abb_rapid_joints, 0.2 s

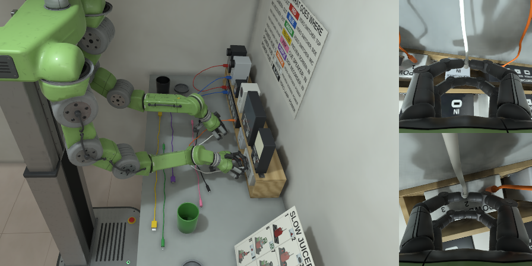R joints -22 0 31 49 -41 -23 -20, 685 -15 53, 91 11 -40, -3 98 21, 6, tips 19 -12 130, 18 11 130, -18 5 129, -18 -6 129. L joints -9 -25 66 54 3 -68 -46, 606 170 82, 63 13 -77, -21 98 0, 6, tips 18 12 130, 18 -10 130, -18 -5 129, -18 6 129. Torso joints 803. Base. Camera 317 -893 1070, 12 73 -68, 99 -8 9
T_ROB_R: MoveAbsJ [-22.4,-0.5,30.8,49.1,-41.4,-22.7,-19.5], vmax, fine, tool0;
T_ROB_R: g_MoveTo 6.3;
T_ROB_R: Set_thumb [19.2,-11.7,130.0];
T_ROB_R: Set_index [18.4,10.6,129.7];
T_ROB_R: Set_middle [-18.4,4.7,129.2];
T_ROB_R: Set_ring [-18.4,-5.6,128.9];
T_ROB_L: MoveAbsJ [-9.4,-24.7,66.0,53.7,2.9,-68.4,-46.1], vmax, fine, tool0;
T_ROB_L: g_MoveTo 6.3;
T_ROB_L: Set_thumb [17.9,12.1,130.4];
T_ROB_L: Set_index [18.4,-10.1,130.0];
T_ROB_L: Set_middle [-18.4,-4.9,128.8];
T_ROB_L: Set_ring [-18.4,5.7,129.2];
Set_torso [803.4];
Set_base [0.0,0.0,0.0];

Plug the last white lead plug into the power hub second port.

T_ROB_R: MoveAbsJ [-22.0,1.7,29.5,47.9,-42.5,-22.0,-19.0], vmax, fine, tool0;
T_ROB_R: g_MoveTo 0.0;
T_ROB_R: Set_thumb [18.7,6.1,118.4];
T_ROB_R: Set_index [20.4,-15.6,109.9];
T_ROB_R: Set_middle [-18.4,-18.3,110.4];
T_ROB_R: Set_ring [-18.4,17.3,111.0];
T_ROB_L: MoveAbsJ [-9.3,-24.4,65.9,53.4,2.9,-68.3,-46.2], vmax, fine, tool0;
T_ROB_L: g_MoveTo 0.0;
T_ROB_L: Set_thumb [18.9,5.7,126.5];
T_ROB_L: Set_index [19.4,1.6,122.2];
T_ROB_L: Set_middle [-18.4,4.0,123.6];
T_ROB_L: Set_ring [-18.4,-3.7,123.0];
Set_base [0.3,0.0,0.0];
